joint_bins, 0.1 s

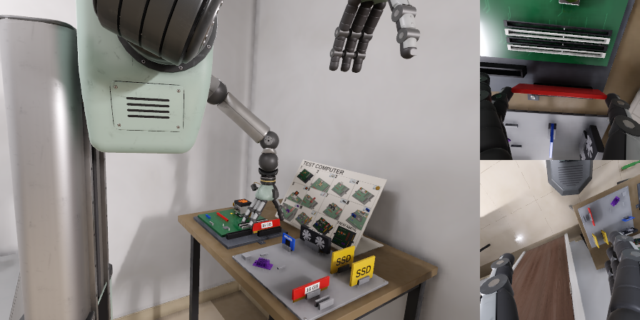R joints 157 32 -116 120 -74 54 83, 385 -142 574, 0 0 -100, 0 100 0, 126, tips 0 -75 145, 23 74 147, 0 74 147, -23 74 147. L joints 76 69 -115 93 -50 -4 -47, 430 455 57, 2 -5 -100, 94 35 0, 126, tips 0 75 145, 23 -95 136, 0 -73 146, -23 -95 136. Torso joints 905. Base. Camera 91 -561 482, 21 96 -18, 98 -20 5

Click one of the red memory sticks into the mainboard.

128 128 128 128 128 128 128 255 128 128 128 128 128 128 128 128 128 128 128 128 125 131 129 127 135 134 124 233 128 128 128 128 128 128 128 128 128 128 128 128 128 128 128 128
